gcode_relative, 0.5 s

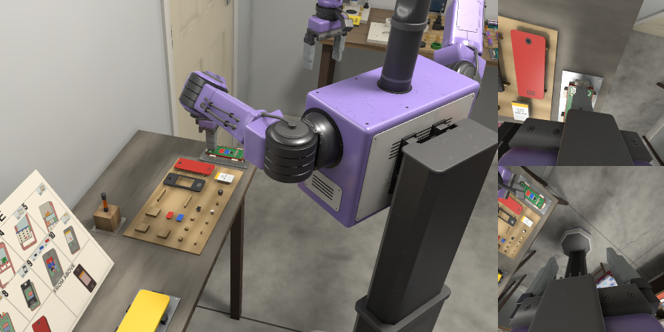R 398 -139 358, 0 0 -100, 0 -100 0, 94. L 611 91 38, 1 0 -100, 64 -77 0, 0. Base. Camera -523 771 962, 64 -47 -61, -57 -82 3

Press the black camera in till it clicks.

T2 G91 G1 X-1.2 Y1.0 Z24.2 A0.0 B0.0 C0.0 S0.4
